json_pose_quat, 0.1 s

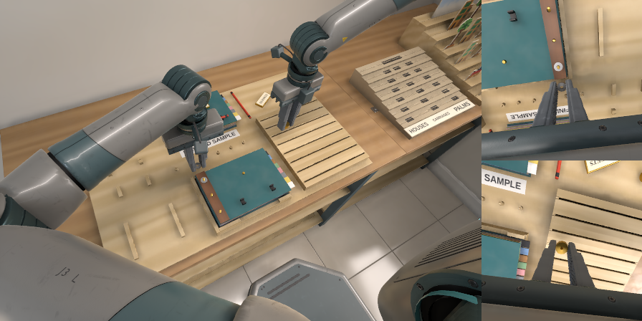R 560 -83 99, 0 0 -100, 8 -100 0, 23. L 546 207 98, 2 0 -100, 1 100 0, 17. Base. Camera 190 310 695, 45 -30 -84, -47 -88 6
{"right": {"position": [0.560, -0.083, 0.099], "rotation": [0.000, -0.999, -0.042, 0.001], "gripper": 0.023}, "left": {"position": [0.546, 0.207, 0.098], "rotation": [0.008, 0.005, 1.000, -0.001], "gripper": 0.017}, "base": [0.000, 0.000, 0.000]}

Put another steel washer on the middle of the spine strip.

{"right": {"gripper": 0.000}, "left": {"position": [0.488, 0.206, 0.095], "rotation": [-0.002, 0.005, 1.000, 0.001], "gripper": 0.000}}
